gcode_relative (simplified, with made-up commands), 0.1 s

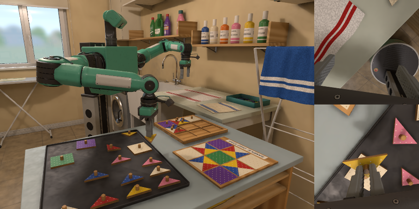R 584 -398 92, -1 -1 -100, 25 -97 1, 11. L 406 411 222, 0 0 -100, 0 -100 0, 110. Base. Camera 1021 -1093 439, -48 84 -26, 87 50 -1

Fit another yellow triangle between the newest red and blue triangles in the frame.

T1 G91 G1 X1.3 Y27.6 Z-0.4 A-0.1 B-0.1 C4.4 S0.0
T2 G91 G1 X0.1 Y0.4 Z-0.2
